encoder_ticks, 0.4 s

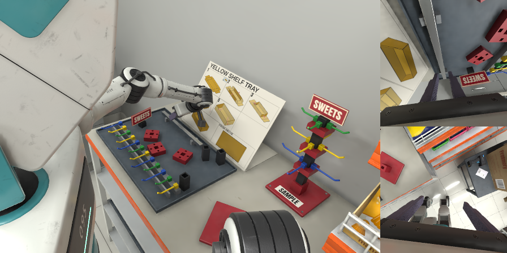R joints 102 40 -78 123 -71 101 -84, 334 -134 276, 0 0 -100, -17 -98 0, 128. L joints 78 61 -110 43 63 -76 -69, 380 785 68, -31 64 -71, -90 -44 0, 32. Torso joints 386. Base. Camera 239 -262 763, 16 80 -58, 99 -17 4
3214,2501,1163,3444,1243,3201,1091,128,2939,2745,791,2540,2763,1182,1265,32,386,0,0,2048

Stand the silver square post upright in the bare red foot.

3214,2501,1163,3444,1243,3201,1091,128,2880,2699,804,2463,2785,1224,1258,32,386,0,0,2048
